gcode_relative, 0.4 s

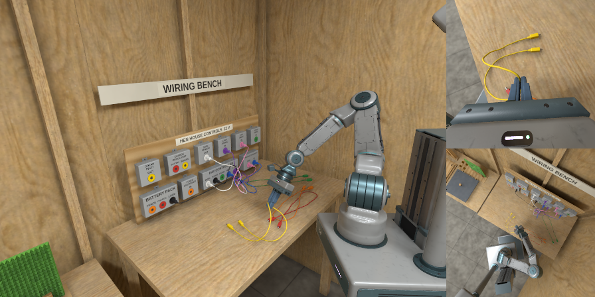R 351 -179 92, 48 28 -83, 51 -86 0, 2. Base. Camera 445 765 658, 9 -95 -31, -100 -8 -5

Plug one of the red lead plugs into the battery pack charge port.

G91 G1 X53.3 Y65.8 Z12.6 A-3.1 B5.8 C-10.1 S0.0
